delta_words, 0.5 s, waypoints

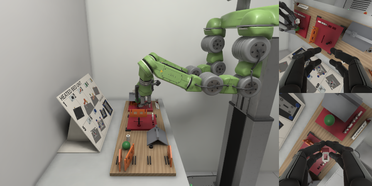R 32 405 1141, -18 97 13, 80 7 59, 0, tips 18 -6 146, 18 7 146, -18 17 147, -18 -17 146. L 10 360 895, -10 88 47, 34 47 -81, 22, tips 18 19 147, 18 -19 147, -18 -19 147, -18 19 147. Base. Camera 582, 0 33 95, 100 1 0

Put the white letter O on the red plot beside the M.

R right 4 up 8 near 89 tipnear 27 cw 23 tipright 17t500502499i500496498m500495498r500506498 L right 11 up 10 away 51 tipaway 6 cw 10 tipleft 6 open 1t500500500i500500500m500500500r500500500 B500500500
